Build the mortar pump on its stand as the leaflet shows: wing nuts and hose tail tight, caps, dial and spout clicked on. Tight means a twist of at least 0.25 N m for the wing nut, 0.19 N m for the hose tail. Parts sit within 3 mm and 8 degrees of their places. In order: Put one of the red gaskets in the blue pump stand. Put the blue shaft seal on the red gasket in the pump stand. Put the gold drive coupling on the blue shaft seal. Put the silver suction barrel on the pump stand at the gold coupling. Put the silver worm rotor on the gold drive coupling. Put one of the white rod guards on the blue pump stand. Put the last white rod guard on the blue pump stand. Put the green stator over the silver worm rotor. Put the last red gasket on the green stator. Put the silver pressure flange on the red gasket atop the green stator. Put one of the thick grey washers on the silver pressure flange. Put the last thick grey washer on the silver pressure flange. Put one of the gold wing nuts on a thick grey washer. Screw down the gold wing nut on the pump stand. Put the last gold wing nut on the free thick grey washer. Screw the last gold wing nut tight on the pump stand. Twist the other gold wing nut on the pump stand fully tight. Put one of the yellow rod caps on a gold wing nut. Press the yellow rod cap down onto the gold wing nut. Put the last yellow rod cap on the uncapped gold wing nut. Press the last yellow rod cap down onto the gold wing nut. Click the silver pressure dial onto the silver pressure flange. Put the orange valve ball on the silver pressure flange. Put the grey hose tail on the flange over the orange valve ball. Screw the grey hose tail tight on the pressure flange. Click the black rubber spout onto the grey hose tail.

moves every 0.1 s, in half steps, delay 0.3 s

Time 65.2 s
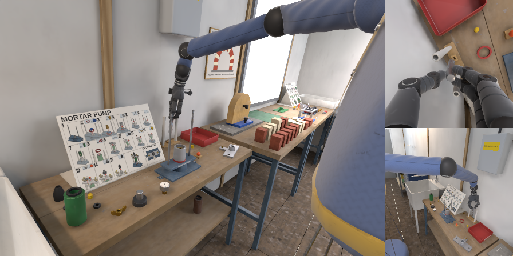C519 R480582548484598514532519407012t500482676i515516678m485517678e586458495

R532448396
R517438390
R510432389498502499500
R510432386e517470498
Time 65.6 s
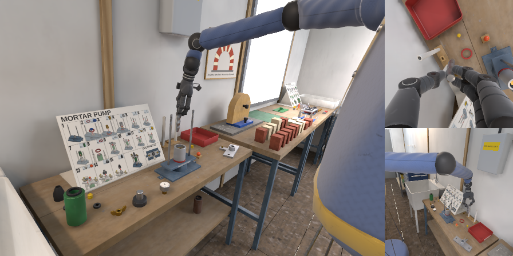C519 R491573532483598514532519407012t500482676i515516678m485517678e603451498

R510430386e511466497
R509432383496502500500e505468496
R509440383e502474497
R509460383e490484497
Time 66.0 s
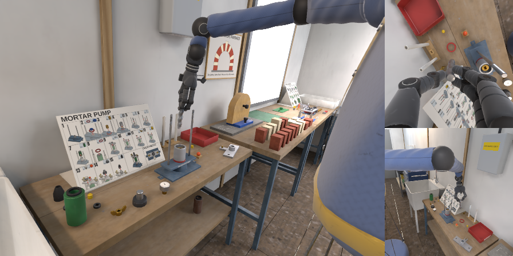C519 R494559509483597515531520407012t500482676i515516678m485517678e611444498

R508492389498502499500e476500498
R503542426e476524502
R501580466e481544505
R500578491e488544505
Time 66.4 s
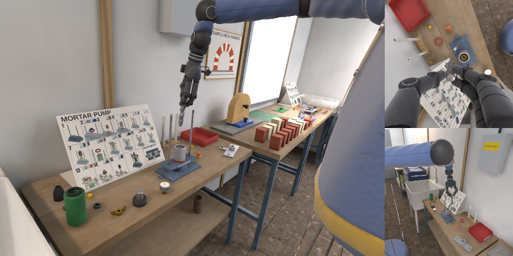C519 R496549484482597514530519406012t500482676i515516678m485517678e612438497

R502552497e498532503
R502528497e499520502
R501514494
hold
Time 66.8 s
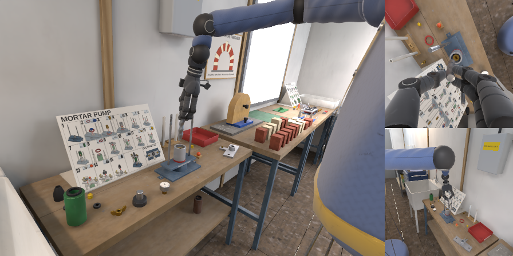C519 R496564478483598514529518406012t500482676i515516678m485517677e607444497

hold
hold
hold
R501496498
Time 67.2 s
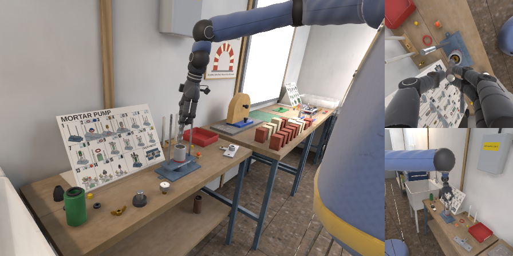C519 R496567477483598514529518406012t500482676i515516678m485517677e606446497

hold
R501496498
hold
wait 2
R498506496492500493500
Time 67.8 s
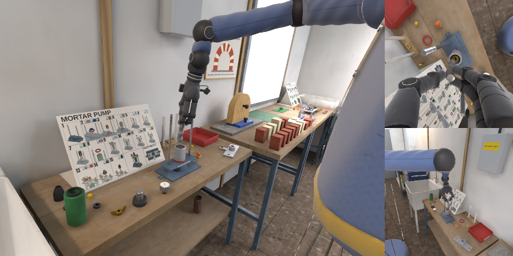C519 R496568478483598513529518406012t500482676i515516678m485517677e606447497

R497516498484500488500
R496512500486500492500
R498502499
hold
hold
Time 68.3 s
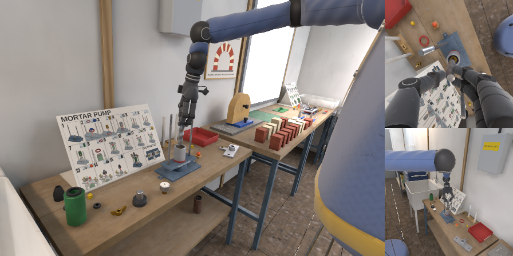C519 R496570478487599507530511405012t500482676i515516678m485517677e604448497

hold
hold
R499496497501498498500
R499496497499496497500
